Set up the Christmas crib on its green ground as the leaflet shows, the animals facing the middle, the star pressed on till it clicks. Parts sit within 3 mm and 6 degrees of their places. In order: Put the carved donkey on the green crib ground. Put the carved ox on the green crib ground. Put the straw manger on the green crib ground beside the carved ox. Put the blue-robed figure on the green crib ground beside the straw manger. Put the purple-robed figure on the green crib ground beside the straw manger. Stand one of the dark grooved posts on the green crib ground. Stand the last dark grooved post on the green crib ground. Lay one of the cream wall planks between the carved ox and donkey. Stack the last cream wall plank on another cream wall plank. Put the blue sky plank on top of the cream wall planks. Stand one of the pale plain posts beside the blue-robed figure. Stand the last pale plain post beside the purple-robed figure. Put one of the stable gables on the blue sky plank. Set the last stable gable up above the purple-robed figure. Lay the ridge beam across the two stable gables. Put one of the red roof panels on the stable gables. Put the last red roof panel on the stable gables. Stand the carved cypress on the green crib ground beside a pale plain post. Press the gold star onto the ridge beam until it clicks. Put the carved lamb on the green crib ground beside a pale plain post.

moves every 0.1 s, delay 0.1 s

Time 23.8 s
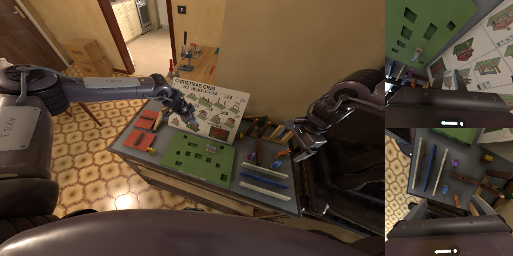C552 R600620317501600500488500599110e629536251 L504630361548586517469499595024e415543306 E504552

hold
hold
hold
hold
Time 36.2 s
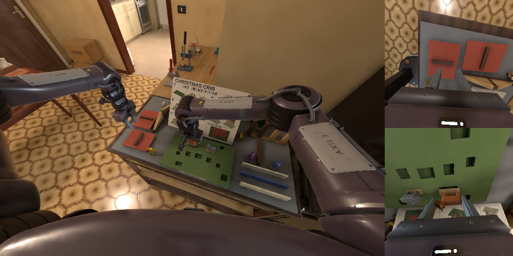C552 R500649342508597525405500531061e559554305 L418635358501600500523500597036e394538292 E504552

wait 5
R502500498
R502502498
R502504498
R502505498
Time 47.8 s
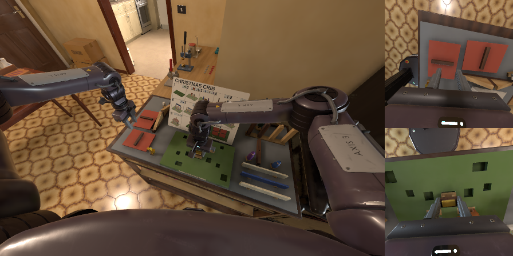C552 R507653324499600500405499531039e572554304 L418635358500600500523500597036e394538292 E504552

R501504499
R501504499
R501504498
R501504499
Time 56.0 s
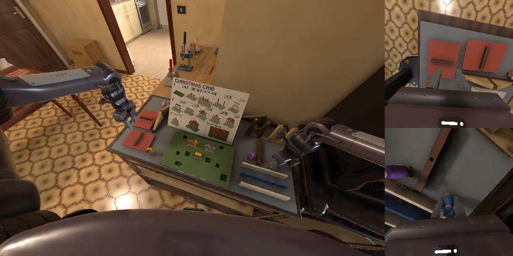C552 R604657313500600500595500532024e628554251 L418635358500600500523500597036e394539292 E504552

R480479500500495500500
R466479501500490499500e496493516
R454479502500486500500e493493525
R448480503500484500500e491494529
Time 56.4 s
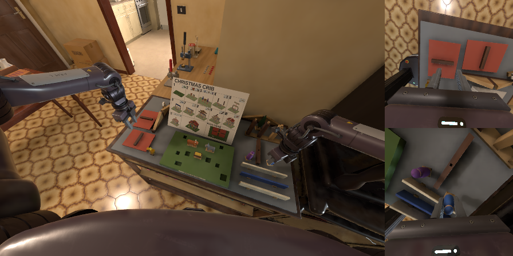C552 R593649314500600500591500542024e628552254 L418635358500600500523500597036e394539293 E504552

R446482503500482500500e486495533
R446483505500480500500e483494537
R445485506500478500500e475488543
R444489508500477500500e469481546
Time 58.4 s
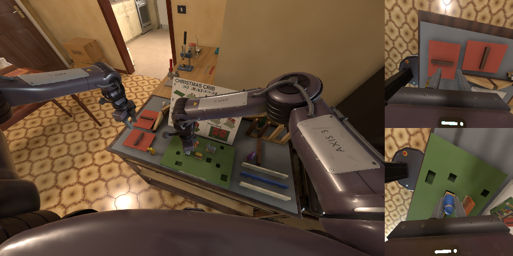C552 R493651328501600500480501598024e554547305 L418635358500600500523500597036e395538292 E504552

hold
hold
hold
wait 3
R503500499
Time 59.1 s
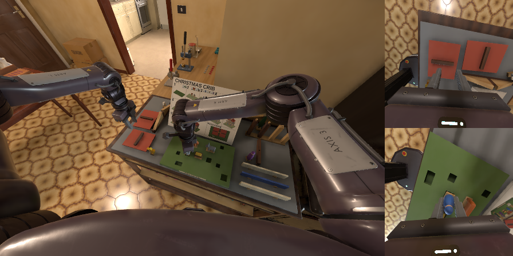C552 R493652328501600500480500598024e554547305 L418635358500600500523500597036e395538292 E504552

hold
hold
R501499498
hold
hold
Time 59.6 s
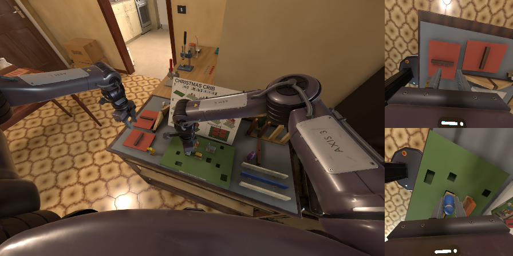C552 R493652328501600500480500598024e555548305 L418635358500600500523500597036e395538292 E504552

hold
hold
R501499499
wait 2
R501500498
R501502498
R501504498501501500500
R501504499
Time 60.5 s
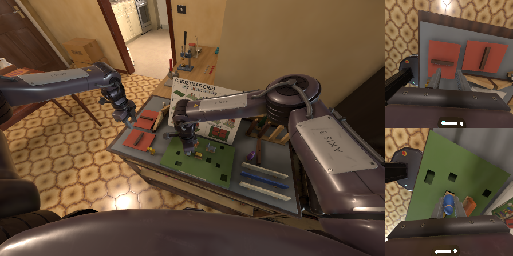C552 R493653328501600500480500598024e555548306 L418635358500600500523500597036e395538292 E504552

R501504499
R501504499
R501504499
R501506499
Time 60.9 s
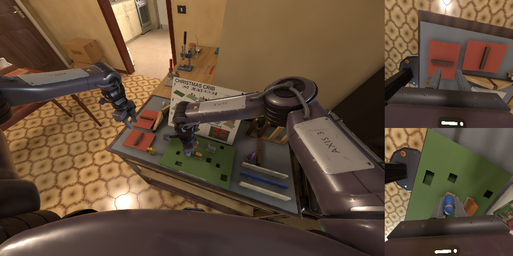C552 R493654328501600500481500598024e554549306 L418635358500600500523500597036e395538292 E504552

R501506499
R501504499
R501503499
hold
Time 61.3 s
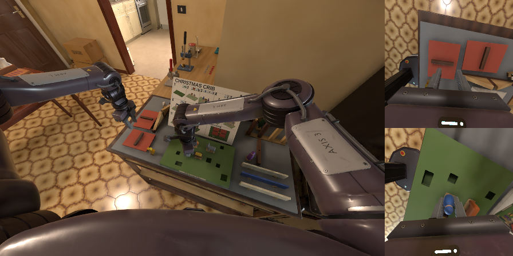C552 R493657328501600500481500598024e554551305 L418635358500600500523500597036e395538292 E504552

hold
hold
R501499499
hold
hold
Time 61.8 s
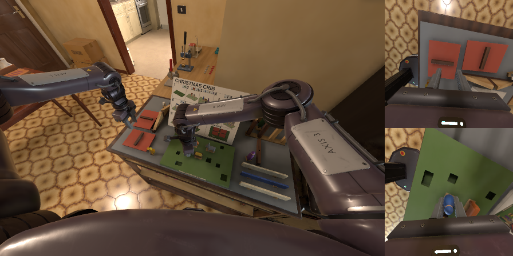C552 R493657328501600500481500598024e554551306 L418635358501600500523500597036e395538292 E504552

hold
R501499499500500500514
R501500499500500500510
hold
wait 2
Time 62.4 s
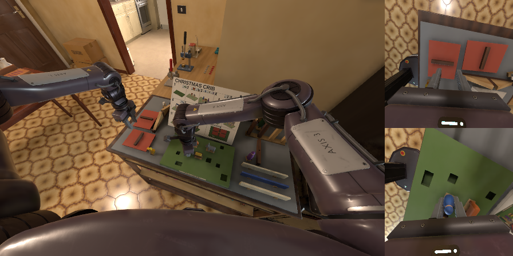C552 R493657328501600500481500598034e554551306 L418635358500600500523500597036e395538292 E504552

R501499499
R501498499
R501492498
R501484498
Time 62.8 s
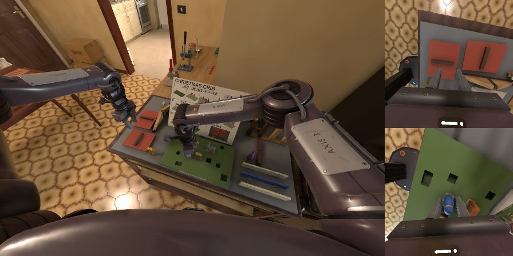C552 R493656328501600500481500598034e554550305 L418635358500600500523500597036e395538292 E504552

R502477499
R502473498
R509476498500503500500
R520482498500506500510
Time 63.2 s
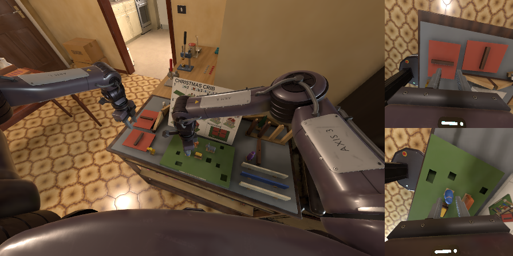C552 R495645328501600501483500599034e558544305 L418635358501600500523500597036e395538292 E504552

R535489497500511500500
R548493496500516500500e541495494
R555495496500521500500e547496490
R557495495500525501500e548500486
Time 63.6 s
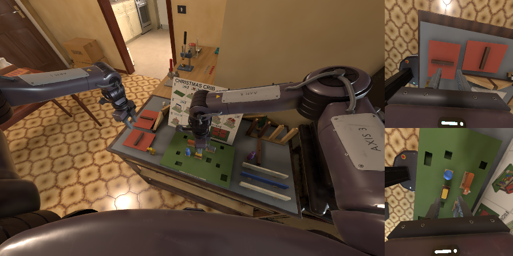C552 R514642327501600501507499600044e576542302 L418635358501600500523500597036e395538292 E504552

R558496495500527501500e549499481
R558496495499527500500
R558496496499528500500
R558496496500528500500
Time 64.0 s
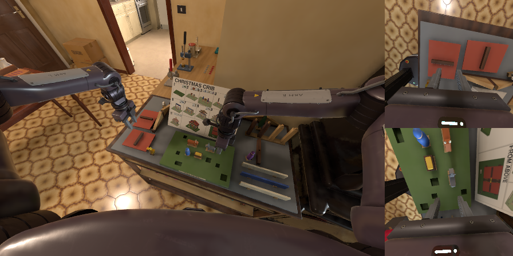C552 R539640326500600500548500588044e599542292 L418635358501600500523500597036e394538292 E504552

R557496495500526500500
R556496495500524500500e531499470
R551497496500520500500
R543497497500516500500
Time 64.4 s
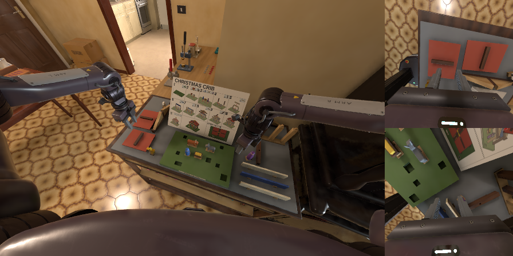C552 R563639325499600500576500565044e614542278 L418635358500600500523500597036e394538292 E504552

R535500497499512500500
R527503498500508500500
R517506498500505499500
R507507499
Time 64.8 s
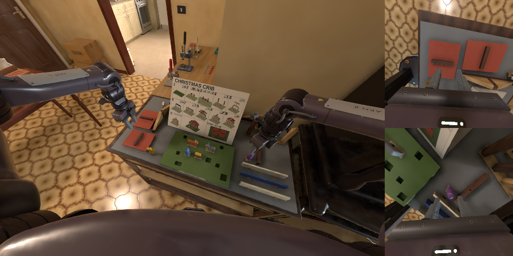C552 R575640324499600500584501554044e619544271 L418635358500600500523500597036e394538292 E504552

R501505499
hold
hold
hold
hold
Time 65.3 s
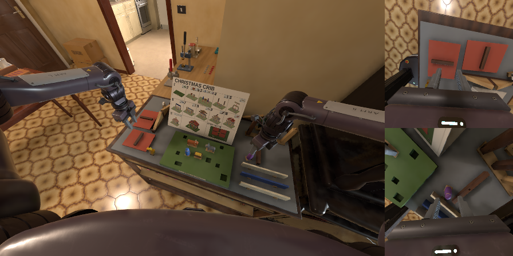C552 R576641324500600500585500553044e619544271 L418635358500600500523500597036e394538292 E504552

R500500499
hold
R499500499
R499500499
hold
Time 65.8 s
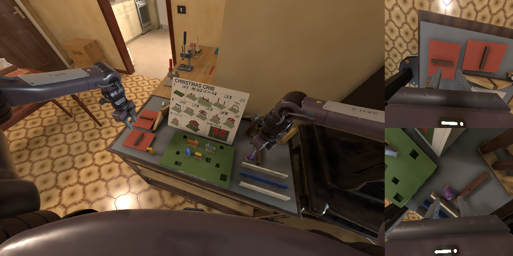C552 R575642324500600500585500553044e619544271 L418635358500600500523500597036e394538292 E504552

hold
R500506499
R499514498
R499521498500501500500
R499525499
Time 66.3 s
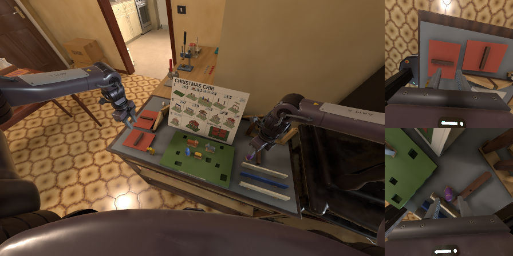C552 R575646324500600500585500553044e618547273 L418635358500600500523500597036e394538292 E504552

R500524499e494507509
R500519498
R500513499
R500508499
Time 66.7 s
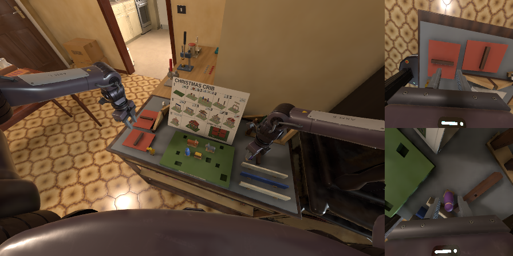C552 R575656324500600499585500553044e617550275 L418635358500600500523500597036e394538292 E504552

R500503499
hold
hold
R500499499501500500460
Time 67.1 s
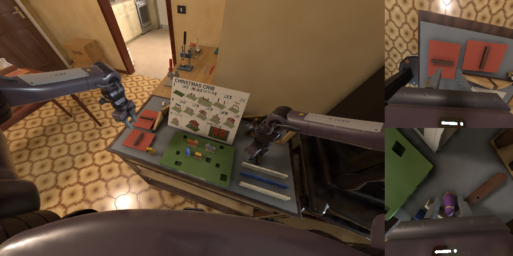C552 R575657324500600500585500553044e617550276 L418635358500600500523500597036e394538292 E504552

R500499499501500500460
R500500498500500500460
hold
R500499499
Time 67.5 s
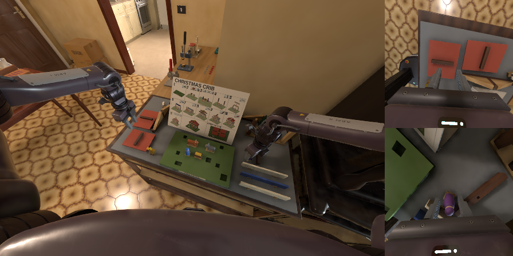C552 R575658324500600500585500553034e617550275 L418635358500600500523500597036e394538292 E504552

R500499499500500500466
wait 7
R501499499
hold
hold
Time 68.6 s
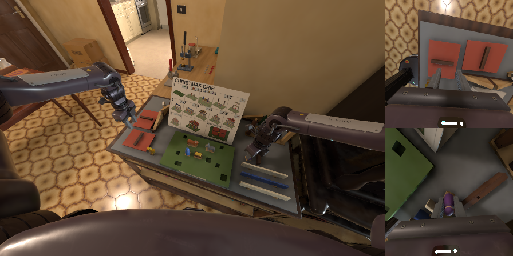C552 R575657324500600500585500553024e617550275 L418635358500600500523500597036e394538292 E504552

R500498499
hold
R500499499
R500499499
R500492499
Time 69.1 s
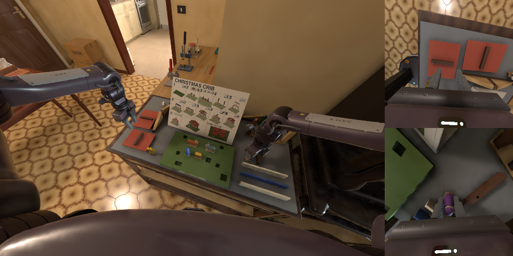C552 R575657324500600500585500553024e617550275 L418635358500600500523500597036e394538292 E504552

R498484499
R491482498500497500500
R482485497500492500500
R469489496500483500500
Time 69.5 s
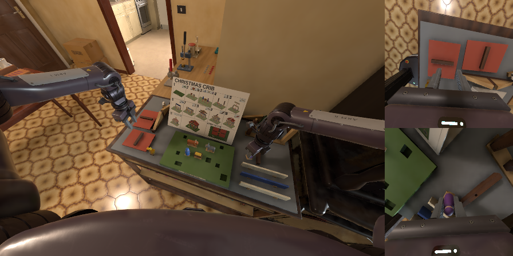C552 R572651324500600500583500556024e617548275 L418635358500600500523500597036e394538292 E504552

R459492496500476500500e480492524
R456494496500472500500
R457495496500470500500
R460496495500469500500
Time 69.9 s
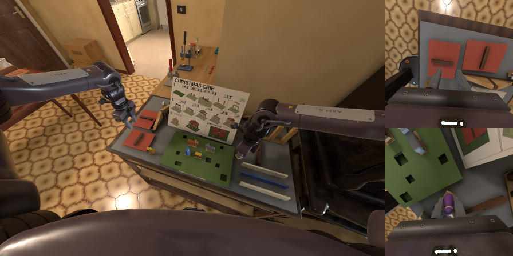C552 R555648322500600500556500583024e608545285 L418635358500600500523500597036e394538292 E504552

R461495495500470500500
R461495495500471501500
R462495495500472501500e469494520
R463496496500475500500
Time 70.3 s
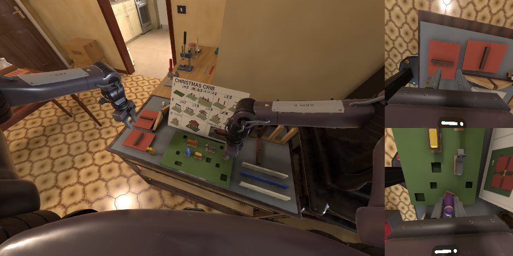C552 R537646320500600500513500599024e596543294 L418635358500600500523500597036e394538292 E504552

R465497496500478500500
R471501496500483500500
R478504497501489501500
R488507498501494501500
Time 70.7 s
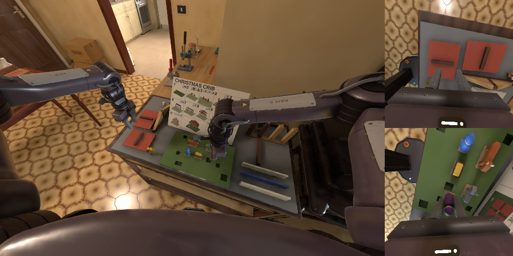C552 R523646319500600500483500599024e585543300 L418635358501600500523500597036e394538292 E504552

R497508499
R501505499
R501501499
hold
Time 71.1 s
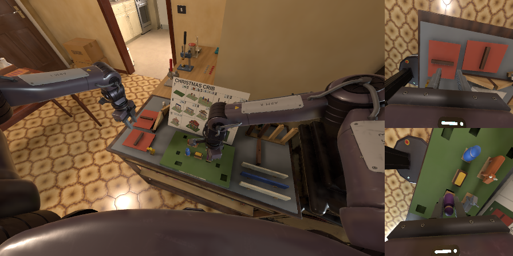C552 R520649319500600500479500598024e583545300 L418635358500600500523500597036e394538292 E504552

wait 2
R501500499
R501502499
R501503498
R500503498
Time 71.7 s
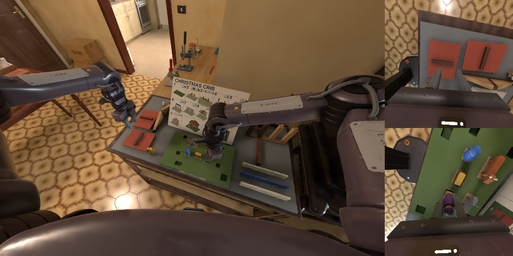C552 R520650319500600500480500598024e583545301 L418635358500600500523500597036e394538292 E504552

R500504498
R501504499
R501504499
R501504499
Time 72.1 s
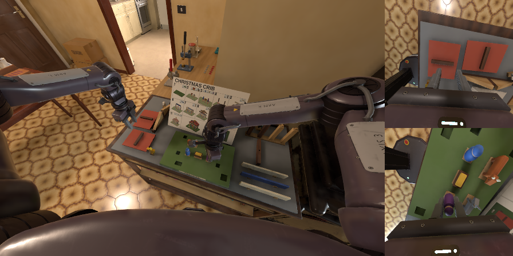C552 R520652319500600500480500598024e583546301 L418635358500600500523500597036e394538292 E504552

R501504499
R501504499
R501504499
R501504499
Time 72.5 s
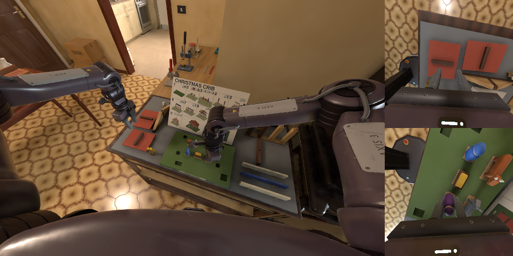C552 R520654319500600500480500598024e582548301 L418635358500600500523500597036e394538292 E504552

R501503498
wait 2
R501501499500500500514
R501501499500500500510
hold
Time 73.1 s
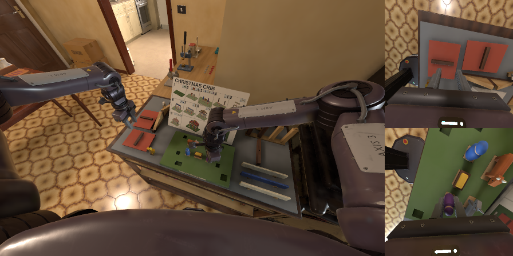C552 R520655319500600500480500598024e582548301 L418635358500600500523500597036e394538292 E504552

hold
hold
hold
R500494498
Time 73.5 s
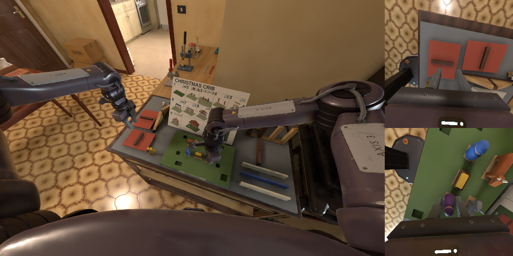C552 R520655319500600500480500598034e582548301 L418635358500600500523500597036e394538292 E504552

R500485498
R501477499e503485498
R502471499e504481497
R507472502500501500500
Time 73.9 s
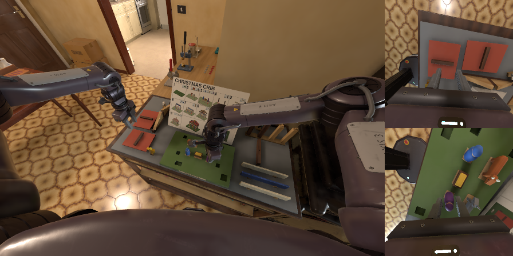C552 R520647319500600501480499598034e584542300 L418635358500600500523500597036e394538292 E504552

R516477509500503501500
R528482516500505503504
R540485523501507504500
R547487527501509504500
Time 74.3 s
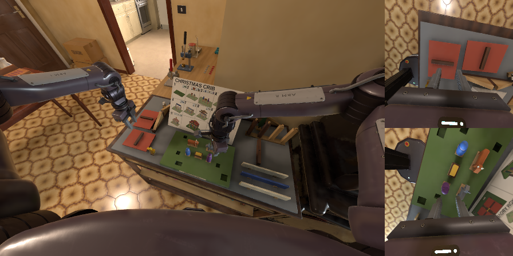C552 R529638324497600501485499599034e595538294 L418635358501600500523500597036e395538292 E504552

R548487529501511505500e529496479
R548488529501512506500e526497479
R548487529501512506500e520498482
R548487529501512506500
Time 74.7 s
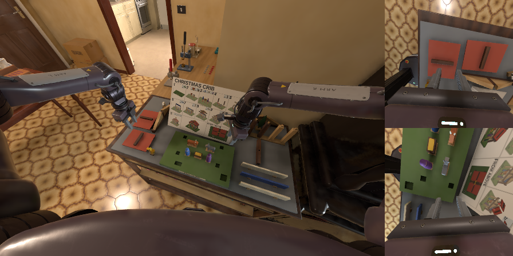C552 R550633338489599503503497600038e607537284 L418635358500600500523500597036e394538292 E504552

R548487529500512506500
R548488528500511506500
R546488528500511505500
R542489525500509504500
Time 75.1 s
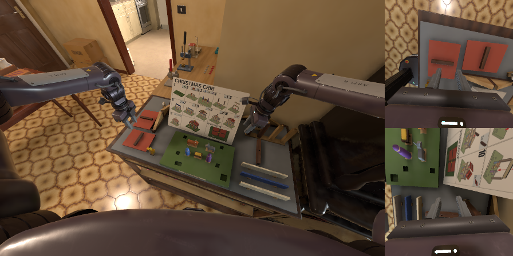C552 R571627352480598506521498598038e611538280 L418635358500600500523500597036e394538292 E504552

R536490522500507503500
R529493518500505502500
R522496514500504502500
R514501509
